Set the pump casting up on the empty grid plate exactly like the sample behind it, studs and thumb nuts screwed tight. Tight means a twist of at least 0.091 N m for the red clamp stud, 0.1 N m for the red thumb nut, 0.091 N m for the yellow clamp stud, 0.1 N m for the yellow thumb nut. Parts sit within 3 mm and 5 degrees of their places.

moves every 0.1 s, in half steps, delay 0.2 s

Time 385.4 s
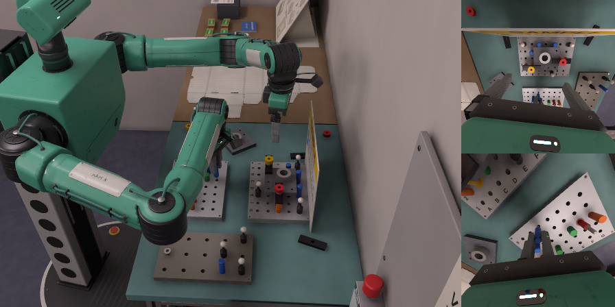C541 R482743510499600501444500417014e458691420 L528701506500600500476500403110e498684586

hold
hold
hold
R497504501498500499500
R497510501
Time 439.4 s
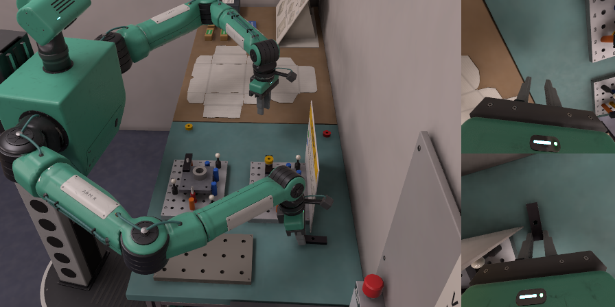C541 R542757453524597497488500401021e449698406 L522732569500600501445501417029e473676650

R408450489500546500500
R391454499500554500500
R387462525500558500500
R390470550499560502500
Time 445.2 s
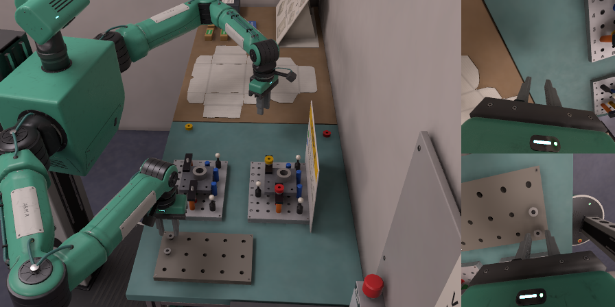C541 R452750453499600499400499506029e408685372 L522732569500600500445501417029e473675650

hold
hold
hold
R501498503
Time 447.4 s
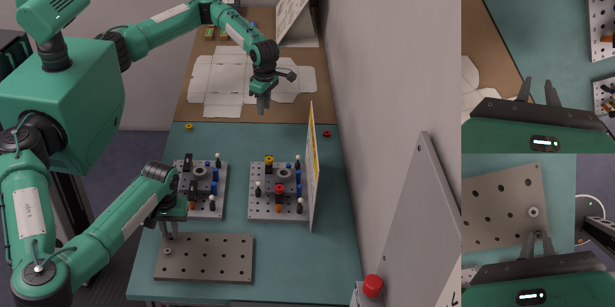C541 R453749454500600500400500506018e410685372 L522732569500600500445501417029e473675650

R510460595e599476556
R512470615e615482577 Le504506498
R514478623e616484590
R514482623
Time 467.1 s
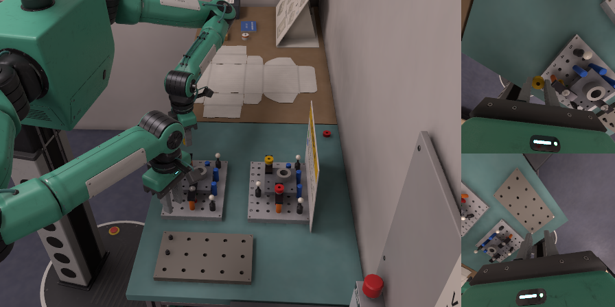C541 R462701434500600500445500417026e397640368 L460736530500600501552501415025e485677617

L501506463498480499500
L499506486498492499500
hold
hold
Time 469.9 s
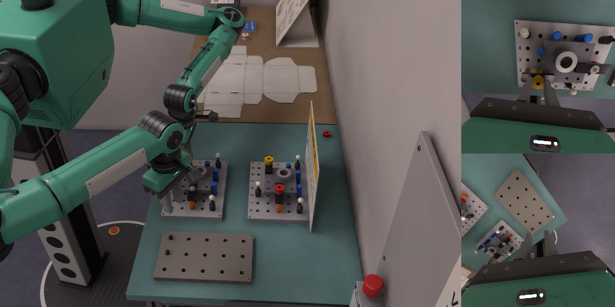C541 R462701434500600500445500417026e397640368 L461738517501600500461501408024e492669604

L497500501500612500500e513462487
L496500500499612502500
L496500500499612502500e509462485
L496500500500612500500
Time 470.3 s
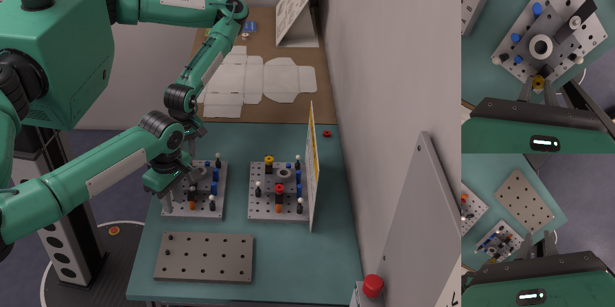C541 R462701434500600500445500417026e397640368 L461738517501600500405501469024e494661601

L496500500498610499500
L496500500499610502500e507466485
L495500501499612502500
L495500501497612501500
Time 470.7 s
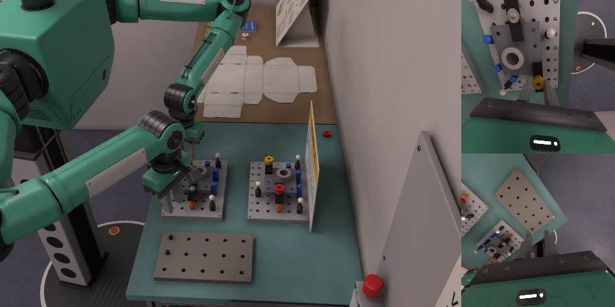C541 R462701434500600500445500417026e397640368 L461738517501600500414500552024e496652598

L495500501500612500500e505464480
L493500500500612500500
L493500500499612502500
L493500500499612502500
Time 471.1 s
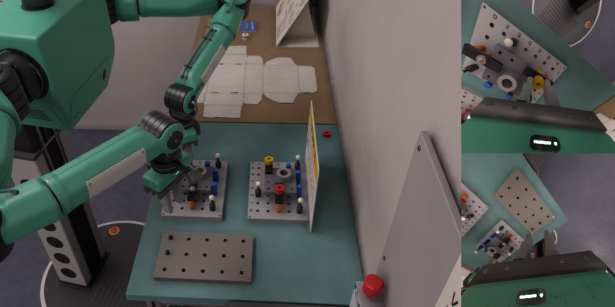C541 R462701434500600500445500417026e397640368 L461738517501600501484500599024e497645594

L493500500499612502500e503464480
L493500500499612502500
L493500500499610502500
L493500500499610502500
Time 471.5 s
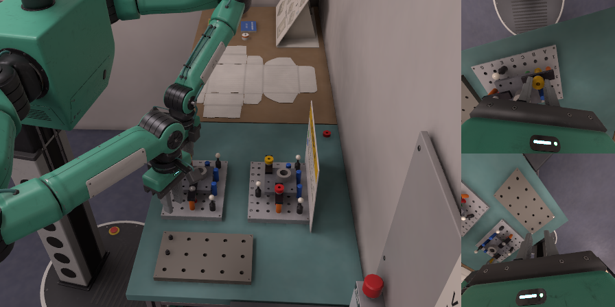C541 R462701434500600500445500417026e397639368 L461738517501600501565499576024e497637589

L493500500499612502500e500468481
L493500500499604502500
L493500500499564502500
L493500500499522502500
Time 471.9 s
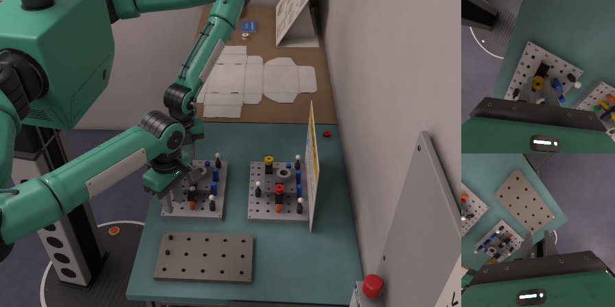C541 R462701434500600500445500417026e397640368 L461738517502600501600498504024e497630584

hold
hold
L499498502500500500500
hold
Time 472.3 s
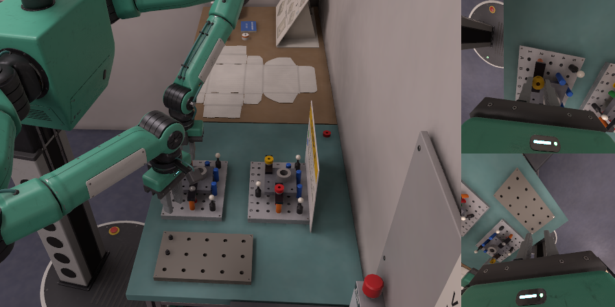C541 R462701434500600500445500417026e397639368 L461738517502600501600499494024e497630584

hold
hold
hold
hold
hold
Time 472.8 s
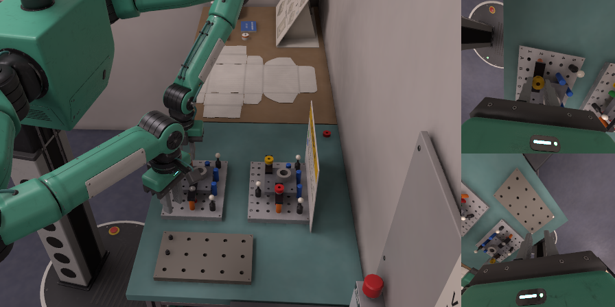C541 R462701433500600500445500417026e397639368 L461738517501600501600499494024e497630584

hold
L496500502499450502510
L495500501499400502500
L495500501499384502500
L496500502500384500500
L498500503500384500500e500528519
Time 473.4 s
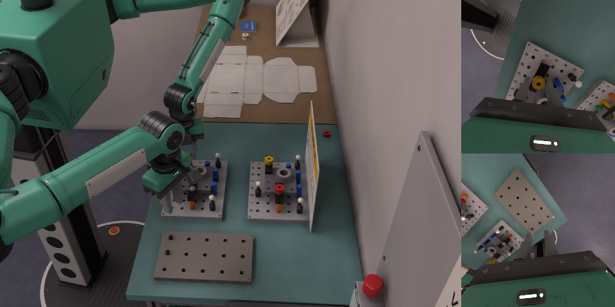C541 R462701433500600500445500417026e397639368 L461738517500600501591499541034e497635588

L497498501500384500500
L499498502501384498500
L499500502500384500500
L499500502500384500500
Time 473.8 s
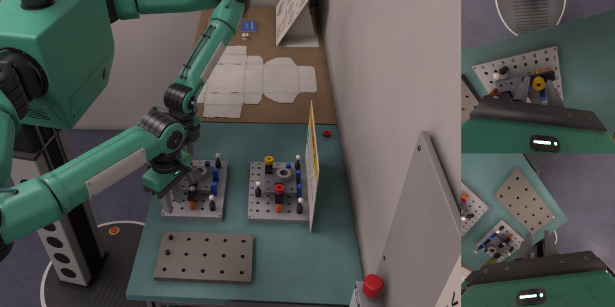C541 R462701433500600500445500417026e397639368 L461738517500600500524500597034e497643593

L498500503502384501500e497534517
L498498503500384500500
L499498502500384500500
L499500502500384500500
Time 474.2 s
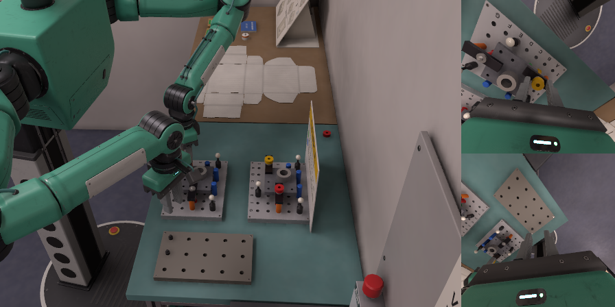C541 R462701434500600500445500417026e397640368 L461738517500600500440500580034e496651597

L499500502500384500500e493534512
L499500502500384500500
L499498502500384500500
L498498503500384500500e490536513
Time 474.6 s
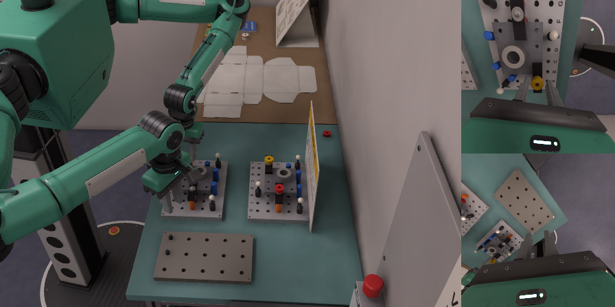C541 R462701434500600500445500417026e397640368 L461738517501600499400501502034e495659601

L498500503500384500500
L499500502500384500500
L499500502500384500500e487538511
L501500503500384500500
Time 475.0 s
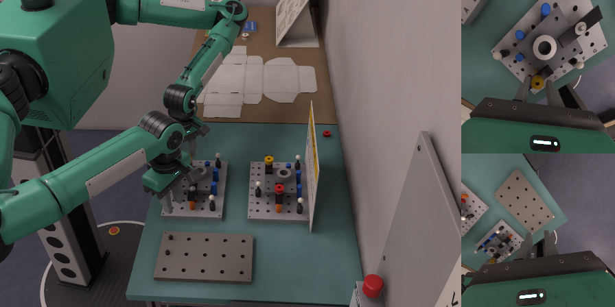C541 R462701433500600500445500417026e397640368 L460738517501600500436500423034e492668604

L499498502500384500500
L498498503500384500500e483540508
L499500502500392500500
L499500502500434500500
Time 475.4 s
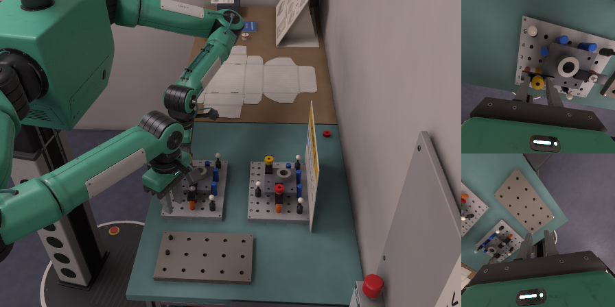C541 R462701433500600500445500417026e397640368 L461738517501600500520500402034e488677606

L499498502500476500500
L497498501498494499500
L497498501498506499466
L498498503500548500500
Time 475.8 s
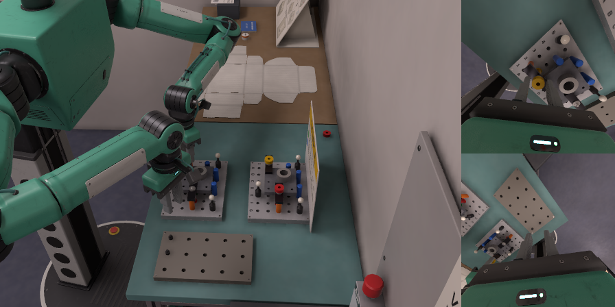C541 R462701433500600500445500417026e397640368 L461738517500600501559500419034e487681607

L499498502500590500500e519460493
L499498502500608500500
L499500502500612500500
L499498502498614499500e515458490
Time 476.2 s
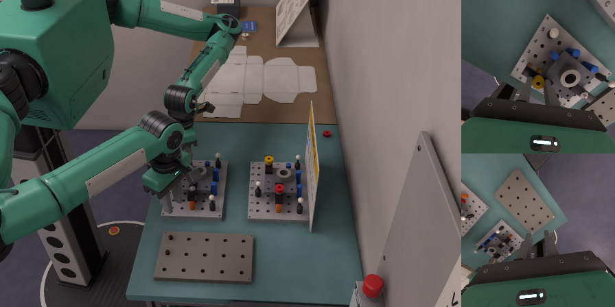C541 R462701434500600500445500417026e397640368 L461738517500600500516500401025e490674605

L499498502498614499500
L498500499500612500500
L498500499500612500500e514460485
L498500499498612499500
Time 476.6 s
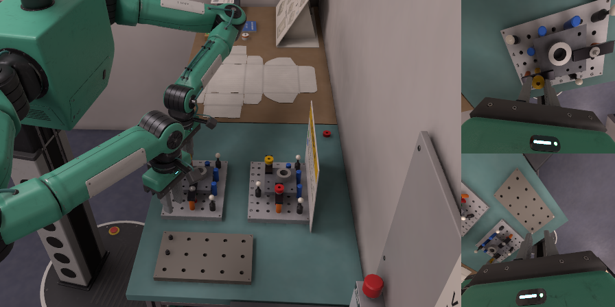C541 R462701434500600500445500417026e397640368 L461738517501600500435501424025e493666603

L497500498498612499500
L497500498499614502500e509462485
L497500498499614502500
L494500499497612501500
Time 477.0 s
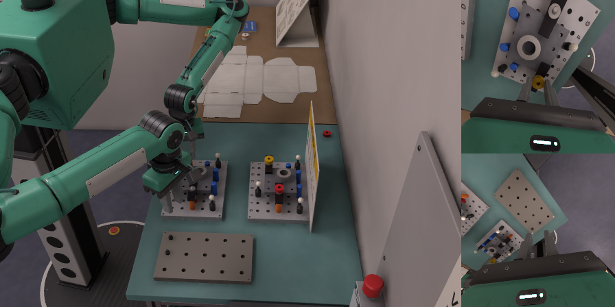C541 R462701434500600500445500417026e397640368 L461738517501600500400501501025e495657600

L494500499497612501500e506464483
L494500499499614502500
L492500498499614502500
L491500499497612501500
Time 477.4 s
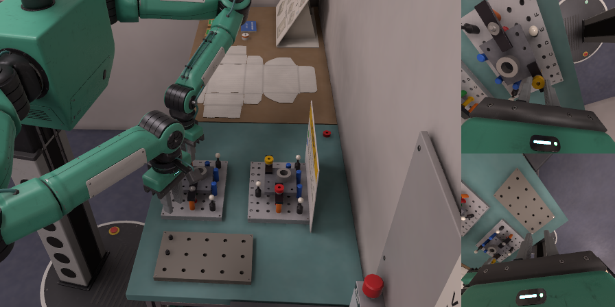C541 R462701434500600500445500417026e397640368 L461738517501600500436500577025e497648596

L491500499497612501500e503468480
L491500499499612502500e503466476
L490500501499614502500e501470479
L492500502499614502500e501466482
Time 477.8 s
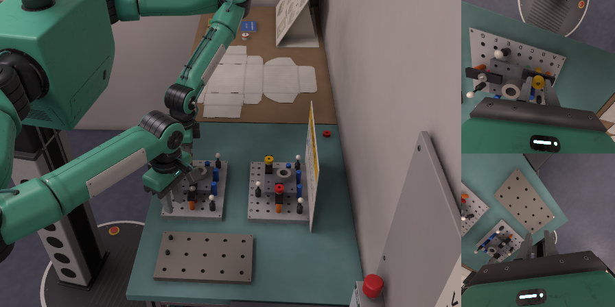C541 R463701434500600500445500417026e397640368 L461738517501600501518499598025e497641591

L492500502499612502500
L492500502499612502500
L492500502499614502500
L492500502499614502500
